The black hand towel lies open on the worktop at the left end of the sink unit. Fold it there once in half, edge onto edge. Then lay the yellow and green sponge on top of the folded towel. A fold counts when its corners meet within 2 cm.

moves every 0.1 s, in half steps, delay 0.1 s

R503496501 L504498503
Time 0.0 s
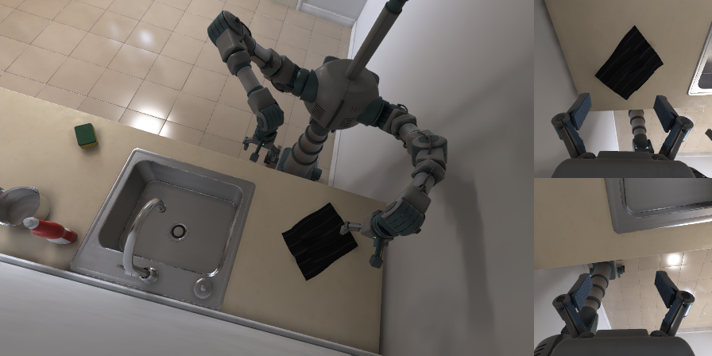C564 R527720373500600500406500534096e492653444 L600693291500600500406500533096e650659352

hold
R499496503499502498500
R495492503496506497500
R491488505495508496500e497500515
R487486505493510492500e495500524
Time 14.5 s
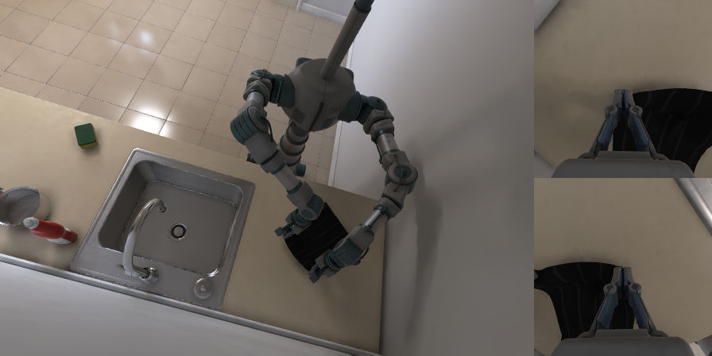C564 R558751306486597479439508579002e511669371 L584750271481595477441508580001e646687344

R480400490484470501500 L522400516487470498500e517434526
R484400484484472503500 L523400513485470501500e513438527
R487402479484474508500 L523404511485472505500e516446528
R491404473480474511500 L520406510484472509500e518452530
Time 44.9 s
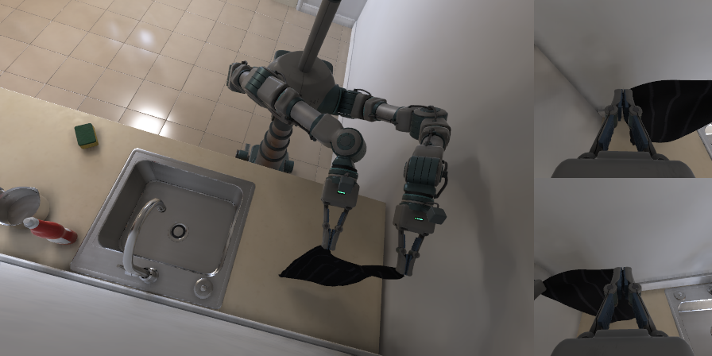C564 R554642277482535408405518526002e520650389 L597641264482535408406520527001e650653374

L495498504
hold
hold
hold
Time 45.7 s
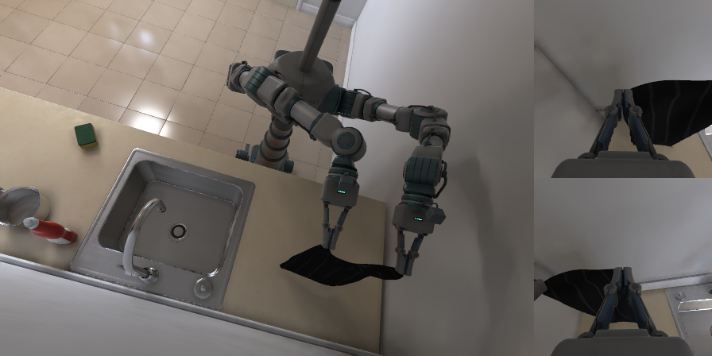C564 R554642277482535408405518526002e520650390 L597641264482535408406520526001e650653374

hold
hold
hold
hold
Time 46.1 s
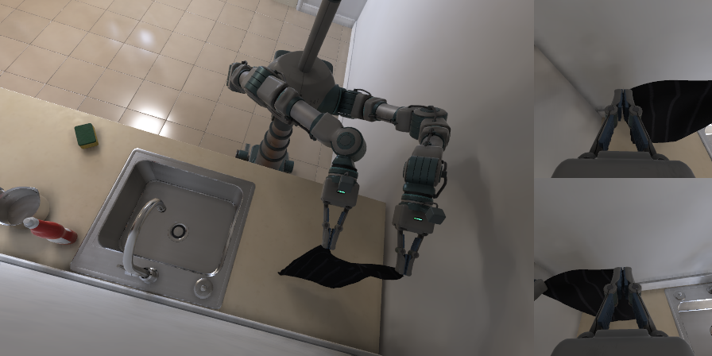C564 R554642277482535408405518526002e520650390 L597641264482535408406520526001e650653374

hold
hold
L497496505
R497502509 L501500510
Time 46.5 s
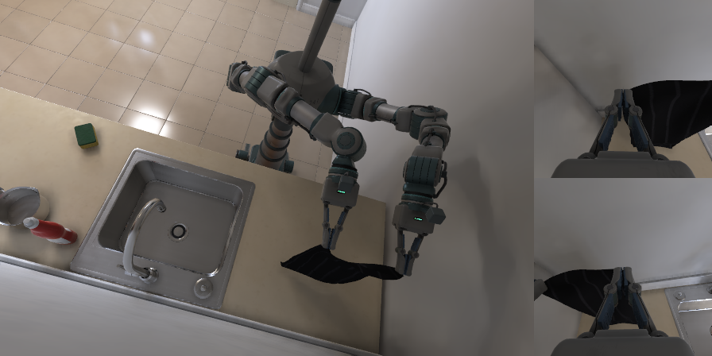C564 R554642277482535408405518526002e520650390 L597641264482535408406520526001e650653374

R500516525503500497500 L508514525504498499500
R503528547509498495500 L515528546508498497500
R509536573515496495500 L521538571513496496500
R517542585521496493500 L524544585521496493500e543494534
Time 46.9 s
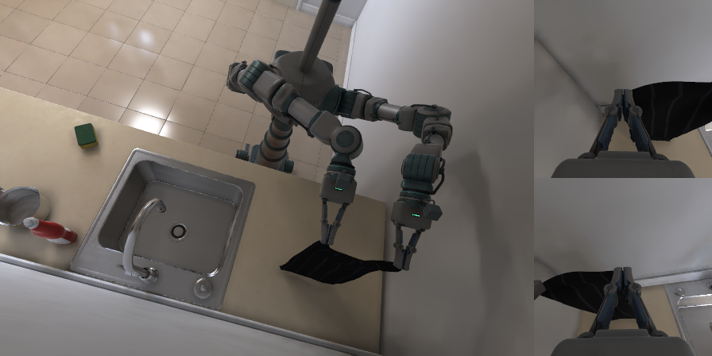C564 R555647283483539409405519526002e512644395 L600647270483539410406520526001e658653379

R518548580527494491500 L520546580527494491500
R516550566530492490500 L516548566528492491500
R511554553532492489500e480502498 L512554555532492489500
R510556549534492489500 L512556551534492489500
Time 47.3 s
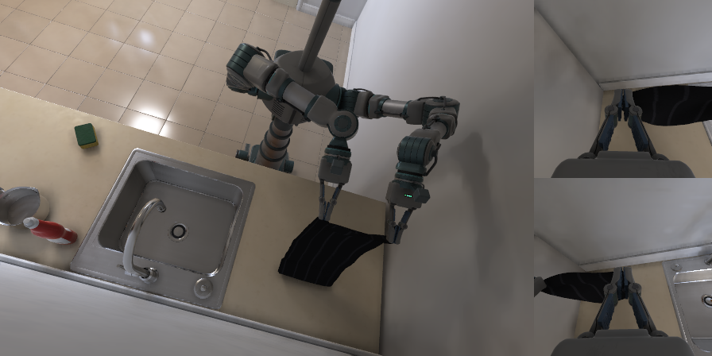C564 R559658299491556418405520524002e504640398 L604658286491556418406521525001e663651384

R511556553534492489500 L513556553534492489500
R512556555534492489500 L512556555534492489500
R512556555534492489500 L512556555534492487500e493496498
R511556553532492489500 L511556553534490487500e492498494
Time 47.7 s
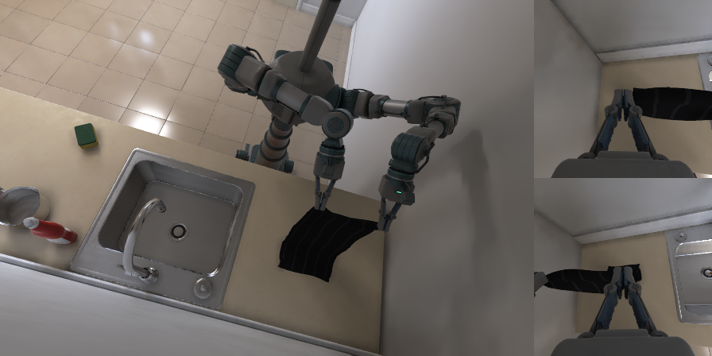C564 R562671310501575434405522524002e498642396 L607671298500575434406522525001e664651385

R511556553532492489500 L511554553534490489500e496512482
R513554553534492489500 L512556555534492489500e499518479
R514554554534490489500 L512556555534492489500e497512484
R514556554534490489500 L514556554534492489500e494508487
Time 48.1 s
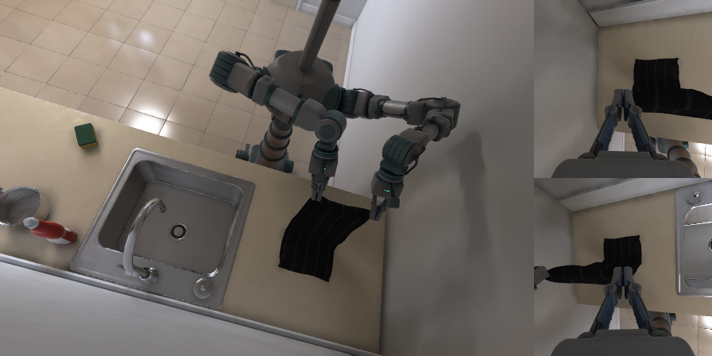C564 R565682320509587452406523524002e495645394 L610682307509587451406524524001e664653383

R511554553532492489500 L512554555534492489500
R511554553532492489500 L512552555534490489500
R512554555532492487500 L512554555534490489500
R511552553532492487500e485534473 L511552553532492489500
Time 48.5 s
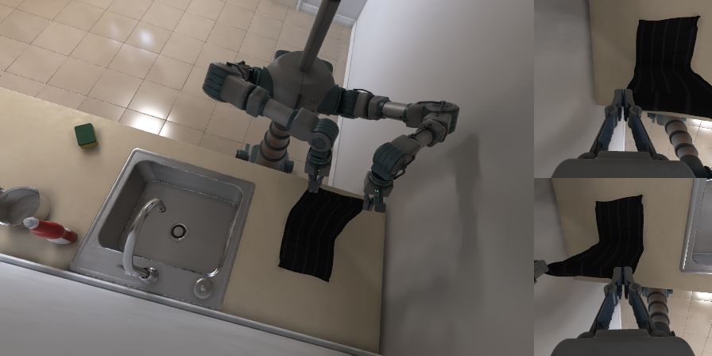C564 R568695332519595476406525523002e490651389 L613695319519595475406525524001e664655382

R510542543528492491500e492530477 L509542546528494491500
R507534535523494492500 L506532538523494492500
R505524528515496495500 L505524528515496495500
R502514520509498497500 L502514520509498497500
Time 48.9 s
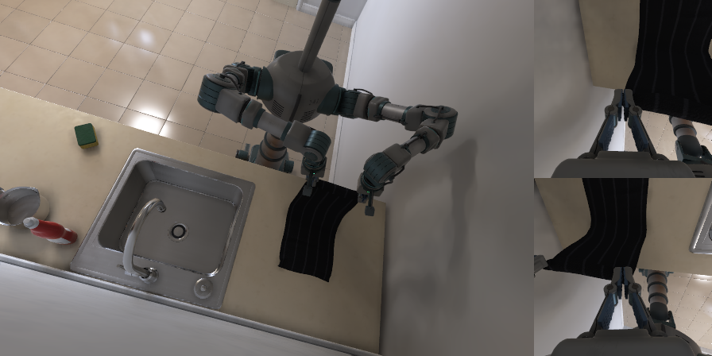C564 R570706341527596497407527524002e487657385 L616705328526596497407526525001e664657379

L500504513506498498500
hold
hold
hold
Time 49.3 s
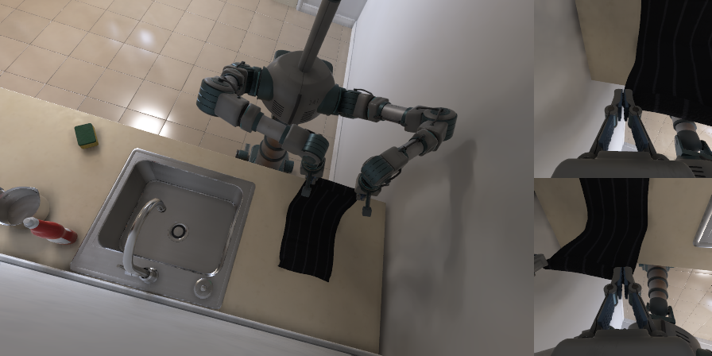C564 R571708343528596501407527524002e486659383 L616708331528596502407527525001e664658378

hold
L498496501
R498498501
hold
